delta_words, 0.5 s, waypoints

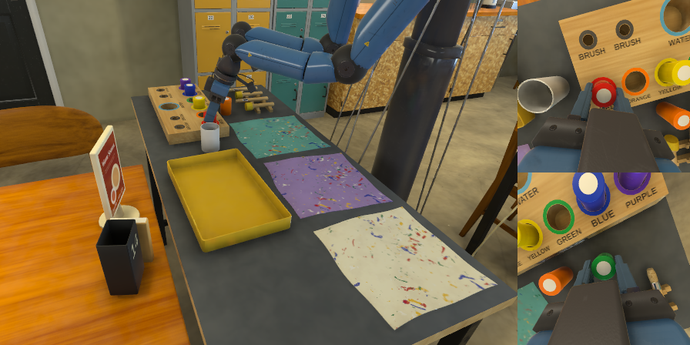R -122 458 1266, -34 94 -5, -12 1 99, 41. L -130 446 1003, -34 94 1, 5 0 100, 41. Base. Camera 509, 3 54 84, 100 -5 0

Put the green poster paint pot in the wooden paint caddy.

R right 0 close 6 L right 0 tipaway 0 open 14 B500500500
